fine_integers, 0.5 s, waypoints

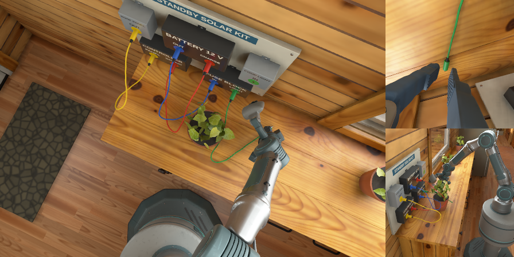R 558 259 59, 35 26 -90, -7 97 25, 24. Base. Camera 254 255 1154, 7 13 -99, 87 -49 0
55760,25890,5944,-268,27513,3684,2356,0,0,0

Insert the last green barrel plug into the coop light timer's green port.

56864,26872,1658,-773,27485,3698,2355,9,4,1
